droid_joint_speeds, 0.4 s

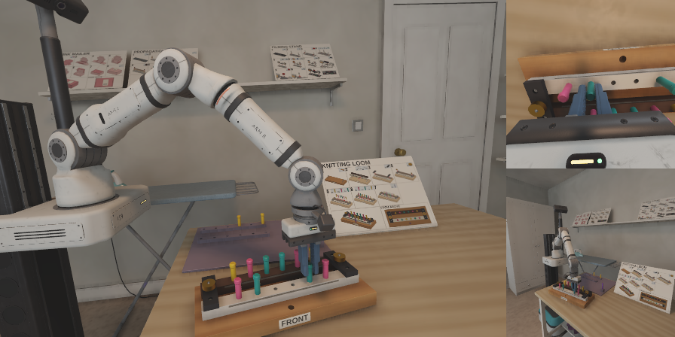R joints 19 61 75 0 43 59, 678 -209 90, 0 0 -100, -98 -22 0, 14. Torso joints 604. Base. Camera 550 -695 406, 2 99 -15, 100 -3 -6

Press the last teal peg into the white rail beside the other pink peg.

[0.00, -0.01, 0.01, 0.00, 0.00, 0.00, 0.77, 0.001, 0.000, 0.000, 0.000]
